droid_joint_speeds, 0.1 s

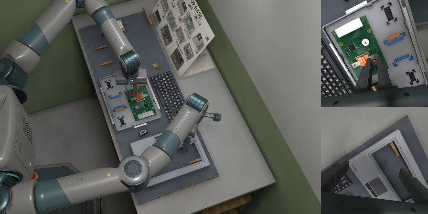R joints 90 -3 -91 47 -90 89 -104, 746 51 970, 0 0 -100, -45 -89 0, 128. L joints 106 53 -122 118 89 -69 150, 522 305 912, 0 1 -100, -100 4 0, 12. Torso joints 721. Base. Camera 525 -632 2510, 6 47 -88, 99 -11 1

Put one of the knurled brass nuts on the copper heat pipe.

[0.00, 0.00, 0.00, 0.00, 0.00, 0.00, 0.00, 0.00, -0.05, 0.00, 0.00, -0.05, 0.01, 0.03, 0.00, 1.00, 0.000, 0.000, 0.000, 0.00]
